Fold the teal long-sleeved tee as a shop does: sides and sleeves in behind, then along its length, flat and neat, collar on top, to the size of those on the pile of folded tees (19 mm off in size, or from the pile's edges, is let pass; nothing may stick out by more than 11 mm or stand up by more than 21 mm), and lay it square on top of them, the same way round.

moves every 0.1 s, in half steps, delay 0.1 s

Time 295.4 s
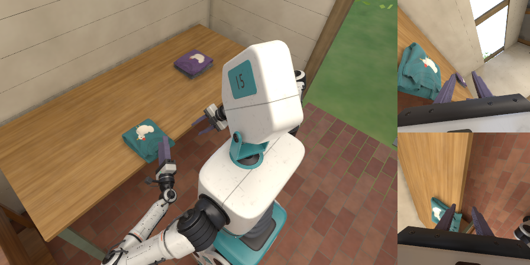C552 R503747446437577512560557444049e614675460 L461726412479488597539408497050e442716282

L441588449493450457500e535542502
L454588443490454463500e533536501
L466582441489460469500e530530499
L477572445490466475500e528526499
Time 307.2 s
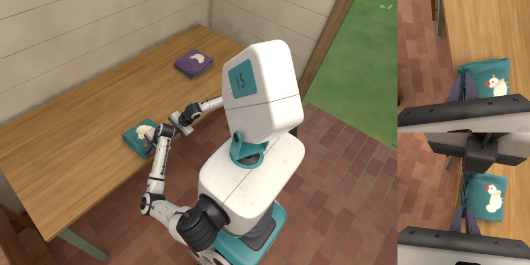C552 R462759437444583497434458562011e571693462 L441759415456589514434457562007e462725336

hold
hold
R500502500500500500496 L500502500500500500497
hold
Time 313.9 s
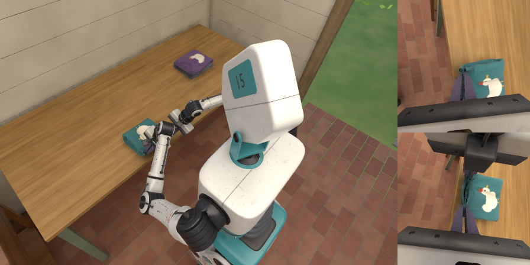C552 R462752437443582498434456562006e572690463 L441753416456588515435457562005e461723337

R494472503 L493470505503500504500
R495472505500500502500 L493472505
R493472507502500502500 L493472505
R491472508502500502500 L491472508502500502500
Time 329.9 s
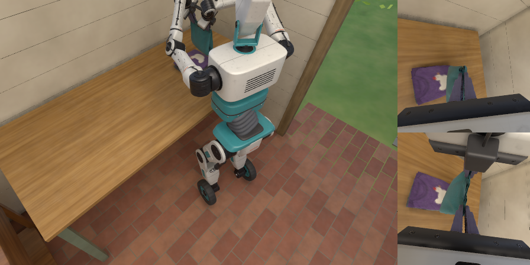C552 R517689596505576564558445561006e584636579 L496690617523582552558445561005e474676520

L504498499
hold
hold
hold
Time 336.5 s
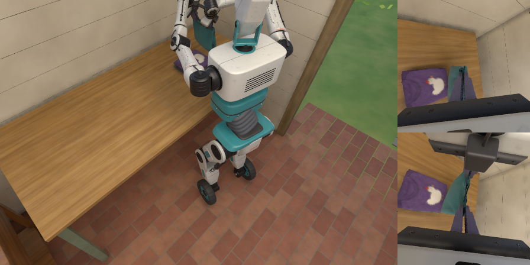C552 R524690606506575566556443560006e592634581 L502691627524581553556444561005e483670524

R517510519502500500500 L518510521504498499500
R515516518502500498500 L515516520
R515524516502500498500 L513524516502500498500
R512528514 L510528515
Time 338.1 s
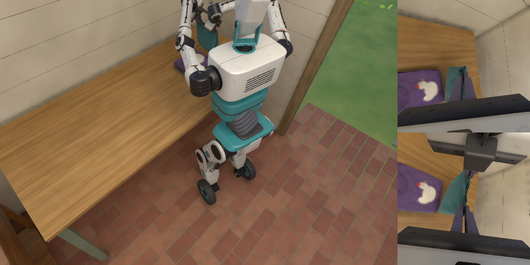C552 R529698611506574567555442559006e597639584 L507699632526579555555441559005e487673525

hold
hold
hold
hold
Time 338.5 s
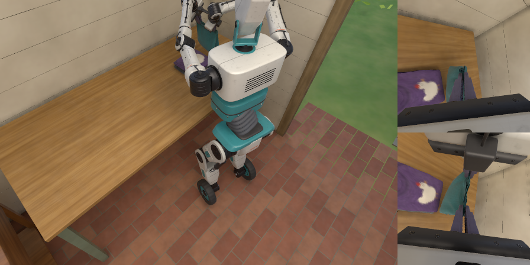C552 R529698611506574567555442559006e597639584 L507699633526579555555441559005e487673525

hold
hold
hold
hold
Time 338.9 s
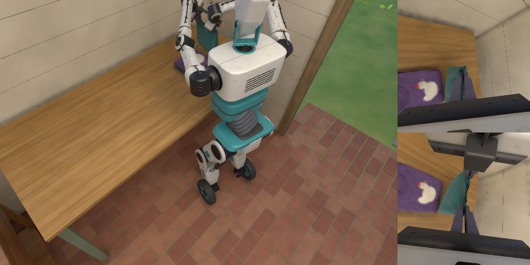C552 R529698611506574567555442559006e597639584 L507699633526579555555441559005e487673525

hold
hold
hold
hold
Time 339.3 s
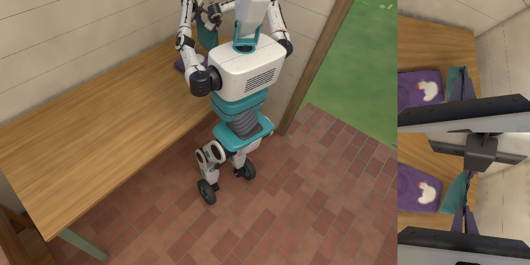C552 R529698611506574567555442559006e597639584 L507699633526579555555441559005e487673525

hold
hold
R498500498 L498500498
R497500494 L495500495
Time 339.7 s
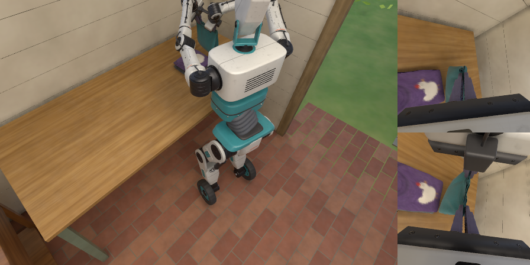C552 R529699611506574567555442559006e596639584 L507699632526579555555441559005e487673525

R494502491 L492502491
R490504485e485492494 L492504487
R487506482 L487508482
R485510480 L484512478
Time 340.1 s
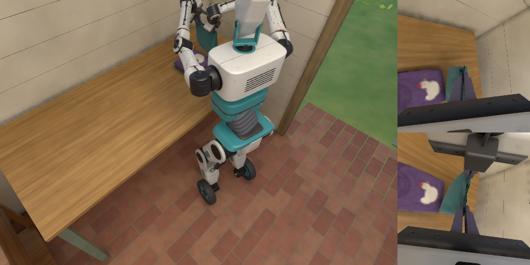C552 R527699609506574567555441559006e595638584 L506699630525579556555441559005e485676524

R483518481 L483518481
R483524481 L483522482
R485526480 L483526481
R483524481 L483524481
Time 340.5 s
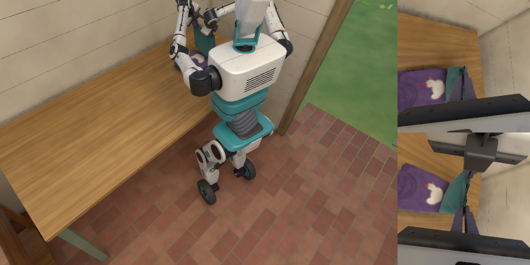C552 R523704605507574567555441559006e590639583 L502704626526579556555441559005e479683522

R481522481 L483522481498500500500
R480522479 L480522479
R482520479498500500500 L480522479
R480520479 L480522479498498500500
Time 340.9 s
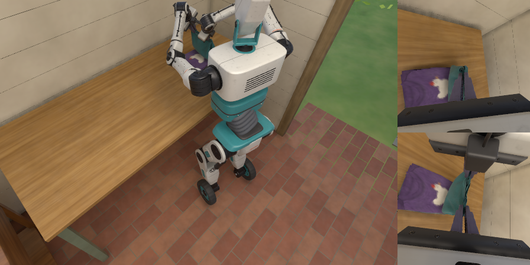C552 R519709600507574567555442559006e582642582 L497710621525580555555441559005e474691517

R480522479498500502500 L482522479
R480522479 L480522479498500500500
R480522479 L480522479
R483524481498498500500 L482522479498500500500
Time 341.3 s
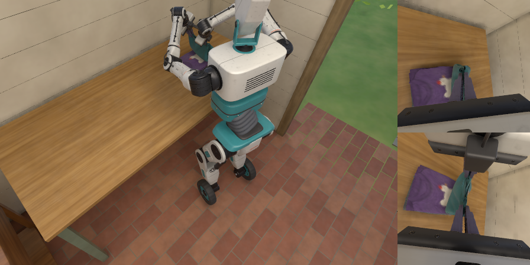C552 R514714595506575566556443560006e576645581 L493714616525580554556442560005e470697514

R483524481e478506491 L483524481
R483524481 L483524481498500500500
R482524479 L483524481498500500500
R483524481498500502500 L483526481
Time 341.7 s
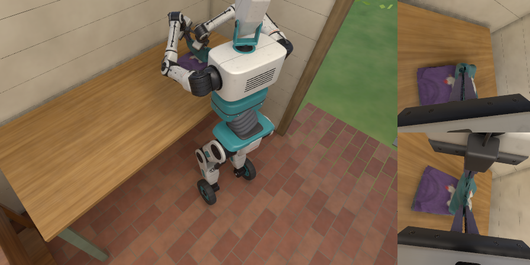C552 R510719590506575566556443560006e571647579 L489720612524581554556443560005e467701510

R485524482 L483526482498500502500
R485526480 L485526482
R483528482 L485526482
R483528484 L485528482
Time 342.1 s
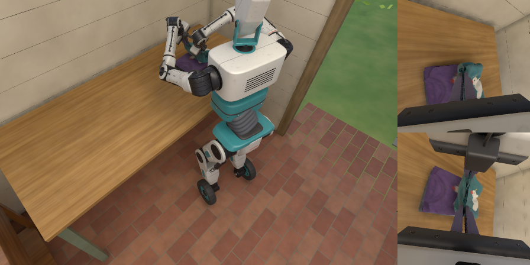C552 R507725586505576565556444561006e566651577 L485726607523581553557444561005e464706505

R485528484498500502500 L485528484498500500500
R487528484 L486530486
R488530486 L488528486
R486530486498500500500 L487530484498498500500
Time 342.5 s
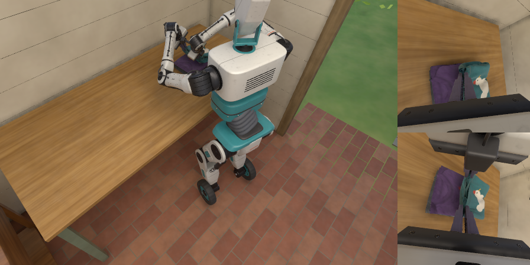C552 R504732583504576565557445561006e562656575 L482732604523582553557445561005e463710501

R488530486 L488530486
R488530486 L488532488
R490532485e482512487 L488532488
R490530487e484512488 L488532486
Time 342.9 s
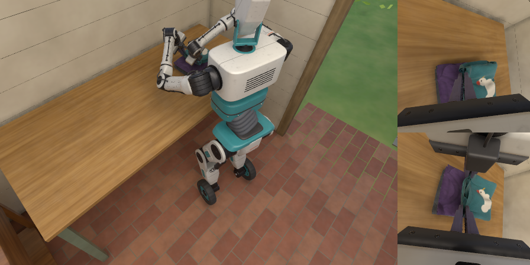C552 R501739580505577564557445561006e558660573 L480739601523582552557445562005e461714497

R490528489 L490528489
R491528491 L492526491
R493524493 L493524493
R495518493 L495520493
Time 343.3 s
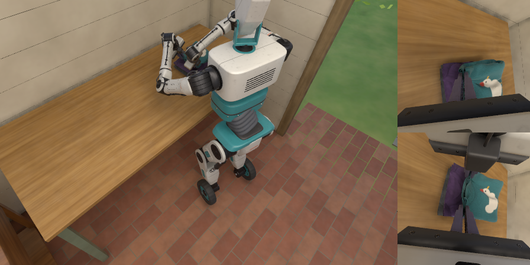C552 R499744578505576564557445561006e555663571 L478744599523582552557445561005e461716494

R497512494 L497514496
R498510498 L498510498
hold
hold
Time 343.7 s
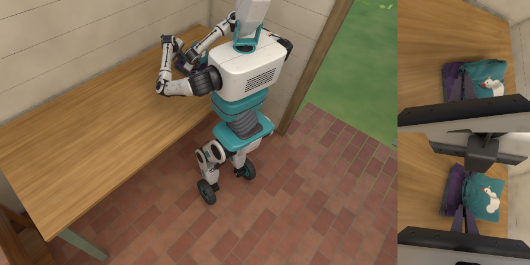C552 R499746578505576565557445561007e554665570 L478746599523582553556444561005e461717493

hold
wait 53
R498502498500500500500 L496504499500500500500
R497500496502500498500 L495500497
R495498497504498497500 L495500497502500498500
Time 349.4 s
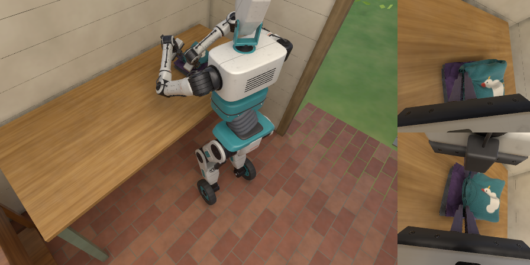C552 R498745577505575566557443560007e553665569 L477746598523581553556444561005e461718492

R495498497503498495500 L495500497505500495500
R495498497505500495500 L495498497507500493500
R495500497507500493500 L495498497507500493500
R498500498507500493500 L495500497505500495500
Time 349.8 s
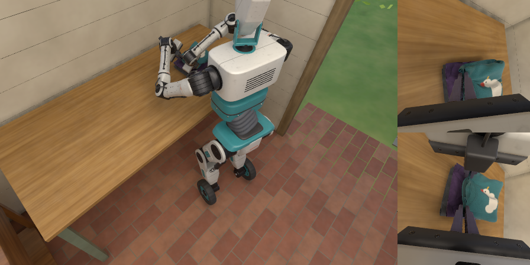C552 R498745577508572569554438558006e550665566 L476745598527577557554438558005e460720489

R498500498505500495507 L498502498505500495510
R500498500 L500498502504500497509
R503496504500500500513 L503496504500500500515
R503498504 L502500502
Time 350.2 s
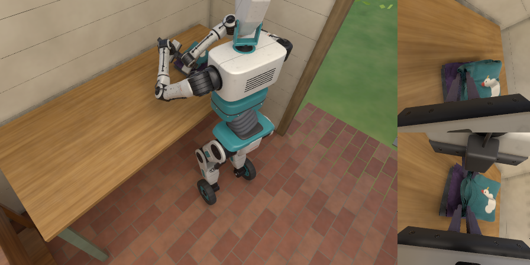C552 R498744577510570571552435556019e549666565 L476745598529575559553436556015e460721487

R500498502 L502496502500500500507
R498496498498500502500 L498496498498500502500
R495498493495500505500 L493496493495500505500
R490500489491500509500 L490500489491500508500
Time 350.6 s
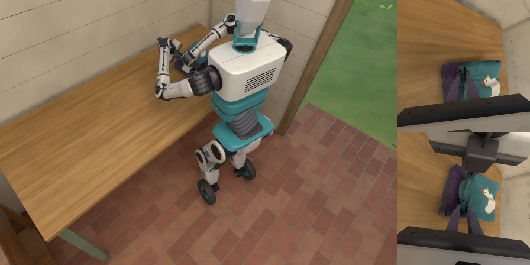C552 R497744576509571570553437557019e549665565 L476744598528577558553437557014e460720488

R488502488488500512503 L488502488487500510500
R485502484486500512500 L485504484486500512500
R485502482486500512500 L483502482486500512500
R483504481487500510500e505498505 L483502481488500512500
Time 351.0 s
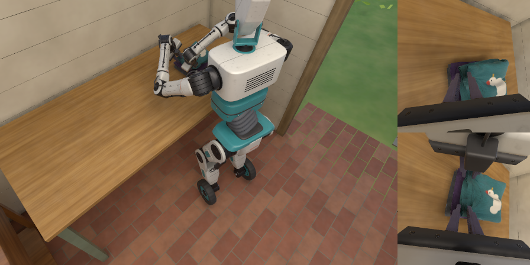C552 R494744573502579562559449563023e553665569 L473745594520584550559449563022e458716491

R483502481489500510500e500496500 L483502481489500510500
R483500481491500508500 L483502481491500508500
R483498481493500505500 L483498481493500505500
R483492482 L483490481
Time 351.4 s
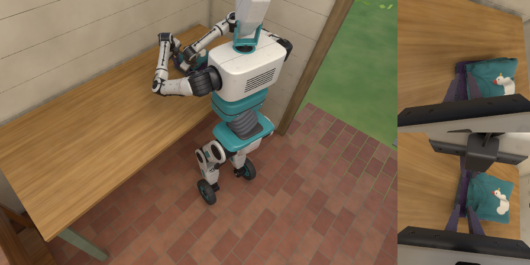C552 R490744569497583556562457566022e552665569 L469745590515589544561457566022e456714491

R485484484500500502497 L485482484500500502497
R488468488 L490470487
R490456489500500500493 L492458491500500500494
R495446495 L495444493
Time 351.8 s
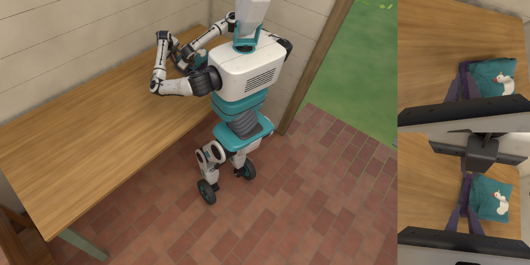C552 R487738566497583556562458566015e551662567 L466738587514589544562457566016e453712490

R497442496 L495442497
R500462498 L498464498
L502488500
hold
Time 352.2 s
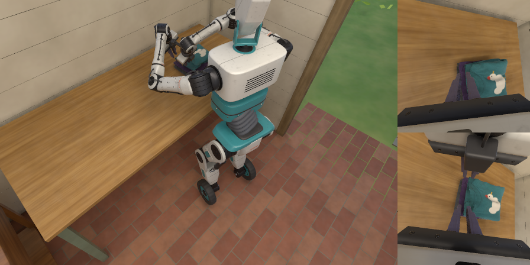C552 R487729565497583556562458566015e551658566 L466730586514589544562457566016e452708492

hold
R507500505 L505498507
R514498514500498502495 L510496515502498500495
R525494526503498504500e528482524 L520492525506498499500
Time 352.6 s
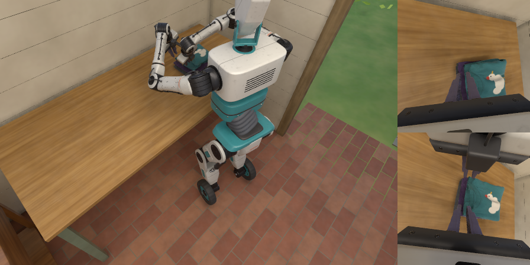C552 R488729566496583556562458567015e553658568 L467729588514588544561457566016e453708493

R534492537505498503493 L528490536510498500492
R539492542505498503500 L533488543510496500500e526506524
R542494548503498506493 L536488547510494500500
R542494548503498506500 L538490549512496500494
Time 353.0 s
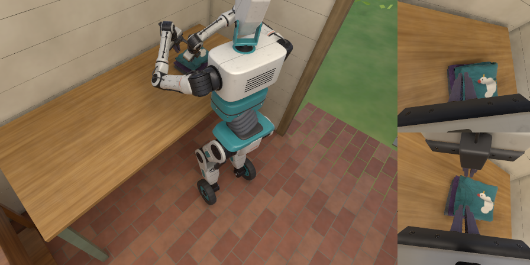C552 R497728575492581559562458566000e563654576 L474727597513585551559452565006e458708498

R542494548505498503500 L538492549512496500500
R542496548505498503500 L538494549510496500500
R542500548502498502500 L539496551508498501500
R542502550e557494525 L541498552
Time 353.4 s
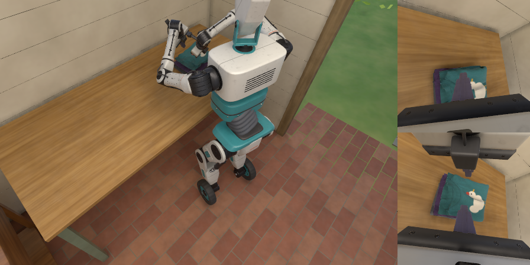C552 R505727585488579561562458566000e573653581 L481726606512581557558448563000e462708502

R543502554e556492521 L543502552
R543504554e556498519 L543502552
R543506552e555502517 L541504552
R540510548e551504514 L537502551
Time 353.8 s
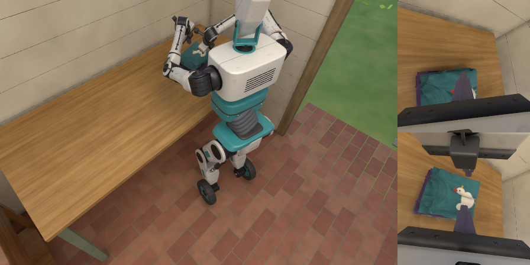C552 R515728596488579560562458567000e586652587 L491726618512581557558448562000e470703511

R536512545 L534506545
R532526537 L531522540
R527542530 L526540534
R515548520 L513550520
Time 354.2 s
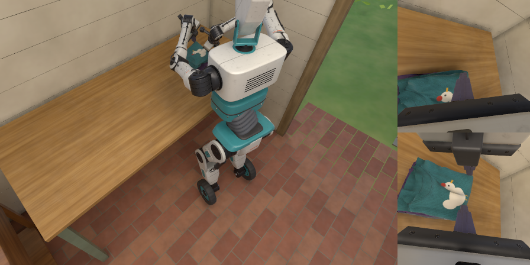C552 R523734606489579560562458567000e598656590 L499731629512581557558448562000e481697518

R505544507 L503550508
R500532500 L500540500
R500520498 L500526500
L500514500
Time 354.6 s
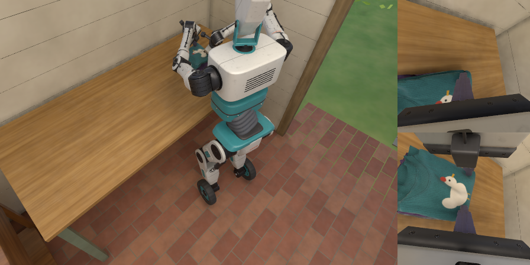C552 R524741607489579561562458566000e597660591 L500740629512581558558447562000e482701518

R500504500
hold
R500502500500500500500
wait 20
R500506500 L500508500
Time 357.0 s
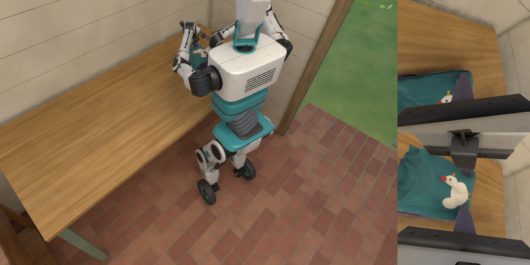C552 R524741607488578561562458566000e597660591 L500740629512581558558447562000e482701517

R500510500 L500512500
R500512500 L498514500
R500512500e496496499 L498514500
Re496496499
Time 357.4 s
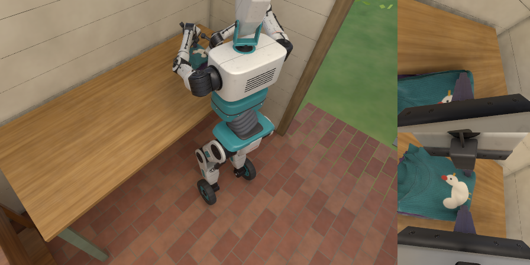C552 R524742607488578561562458566000e596660591 L500742630512580558558447562000e482702517

L498510498
R502508500
hold
hold
hold
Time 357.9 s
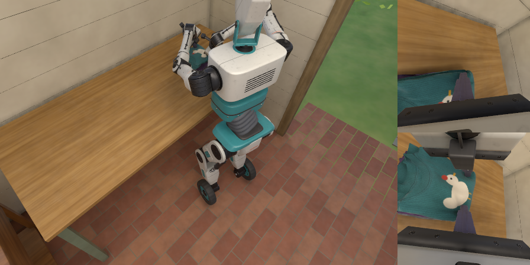C552 R524742607488578561562458566000e596660591 L500742629512580558558447561000e482702517

hold
R500498500 L498498500
R500486498 L498486498
R497468496 L497468496
R495450493 L495448493
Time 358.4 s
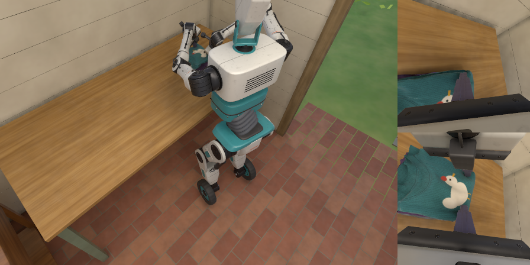C552 R524740607489579561562458566000e597659591 L499740629512581558558447562000e482702517

R487444484 L487440484
R482448477 L482442477
R477460471 L477456471
R475472470500500498500e466478487 L477470469498502498500
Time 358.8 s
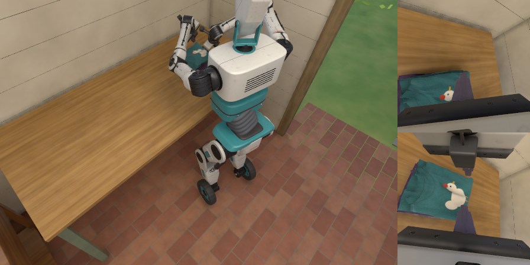C552 R520728602488579561562458566000e594653589 L495726624511581558558447562000e476699516

R473482468501502496500 L474480466494502499500
R470486464501502496500 L470484462494502499500
R467488459499502496500 L467486461494502499500
R465488457499502496500 L465490457493504497500
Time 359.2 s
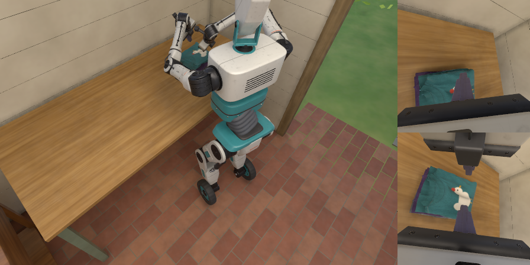C552 R514724595491579561561456566000e586651586 L490723617513582555558449563000e471699513

R462490453499502496500 L462492453494504499500
R460494452499502496500 L460494450494502499500
R455496448499500496500e436498466 L457496448492502499500
R455498448499500496500e439496463 L458498450492504499500
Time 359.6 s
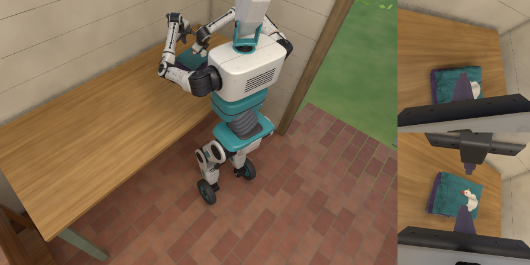C552 R504722583495579561561454565000e570650579 L480721605515585550560452564000e462701506

R465498459 L467498461
R477498473500500498500 L477500473496502499500
R490500487 L490502487
R497500496500500500500
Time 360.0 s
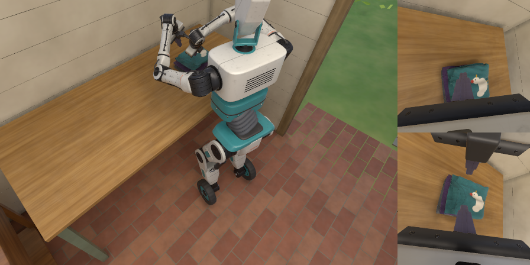C552 R499722577497579561560453565000e563650575 L475720599516586548560453564000e458702503

R500500502
hold
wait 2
R507500507 L498500498
R512498514 L495500497
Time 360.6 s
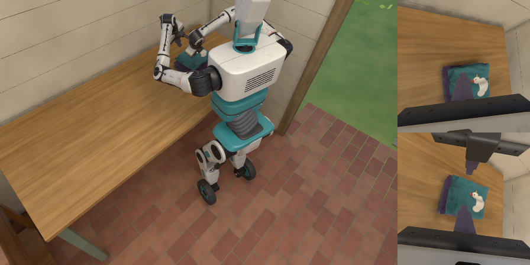C552 R499722577497579561560453565000e563650575 L475721599516587547560453565000e458702503

R523496529498500500500 L491502493
R533496541496502503500 L486502490
R536496549494502503500 L484504488
R535496553494500501500 L484504488
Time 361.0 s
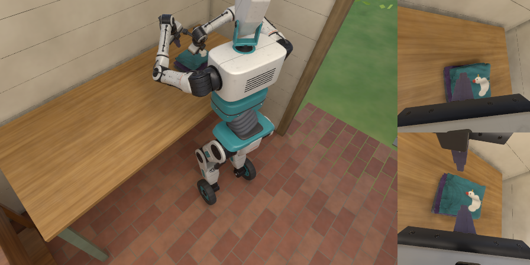C552 R505721584496580559561455565000e573650581 L472721597516586548560453564000e457703501

R533498555494500501500e557496525 L484504490
R533500555496502501500 L487502492
R531500556496502501500 L489502492
R527500556494502503500 L489502492
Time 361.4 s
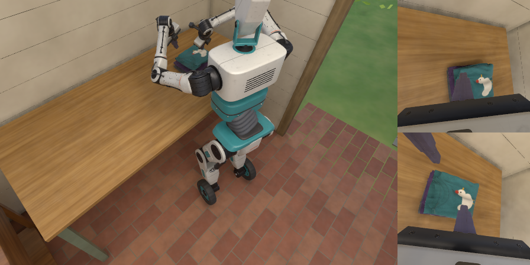C552 R512721596496583556562458567000e585650586 L469722595516586548560453565000e455703499

R522502561494502503500 L489504494498500502500
R519504566494500503500 L491504495
R511506569494500503500 L491504495498500502500
R507506570494500503500e523508506 L491504495496500503500
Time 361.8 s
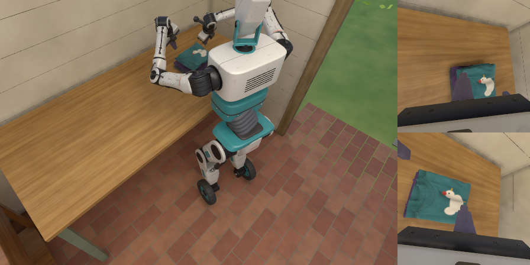C552 R517721610494585552563463568000e595653589 L467722593515587547561454565000e454703498

R501508569494502503500e513508504 L491502495
R497508569494502503500e507510503 L493502497498500502500
R492512562494500503500 L493502497498500502500
R489516555496500503500
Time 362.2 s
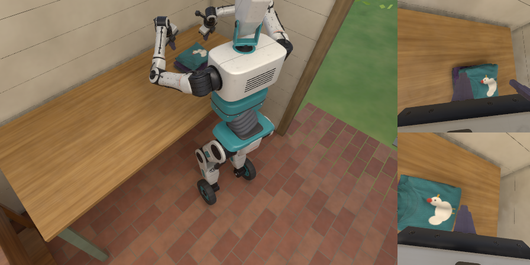C552 R517723626493588548565468569000e596655590 L465723593514588545562457566000e454703498

R486526549 L500500498498500500500
R485536545 L500500500
R484544539
R483546531
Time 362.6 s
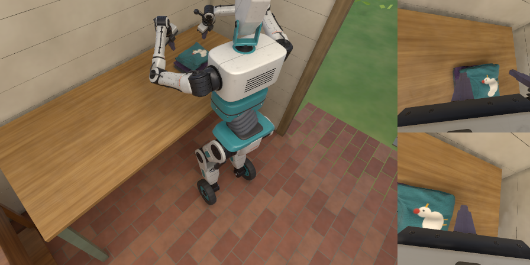C552 R514730636493588546565469570000e591661590 L465723592513589544562458566000e454702498

R485536521
R490520514
R495508505
R498502500
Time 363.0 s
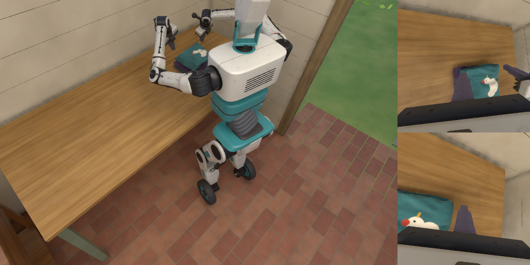C552 R511736641492588546565469570000e588665589 L465723592513589544562458566000e454702498

hold
hold
R504508499496500503500
R508516497492500503500
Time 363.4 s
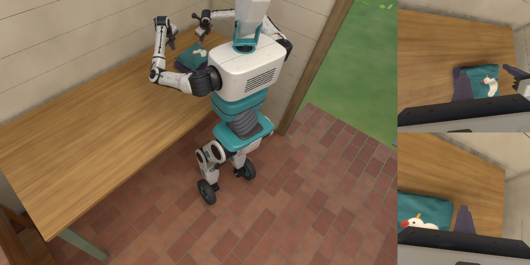C552 R511737641492588546565470570000e588665590 L465723592513589544562458566000e454702498

R509522494490500504500
R507524493489502506500
R505524491491502506500
R504522489492500503500
